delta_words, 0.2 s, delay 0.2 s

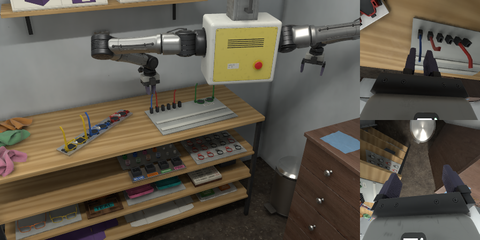R 745 714 1749, 0 100 0, 89 0 -45, 94. L -161 810 1681, 0 100 0, 90 0 43, 21. Base. Camera 959, 0 51 86, 100 0 0

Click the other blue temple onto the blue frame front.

R right 0 L down 50 tipaway 0 B500500500
